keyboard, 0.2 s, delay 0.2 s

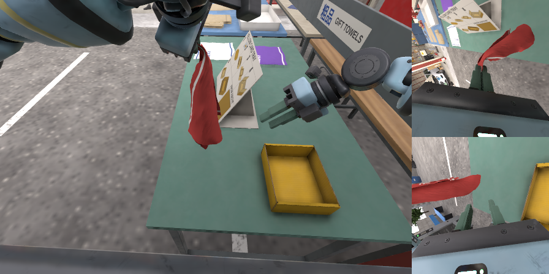R 167 335 357, -68 73 10, 74 66 16, 37. L -24 152 379, 3 71 70, -37 66 -65, 2. Base. Camera 1396, 0 75 67, 100 0 0

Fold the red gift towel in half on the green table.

R> a8 f2 w5 i6 q3 j2 x3 L> x2
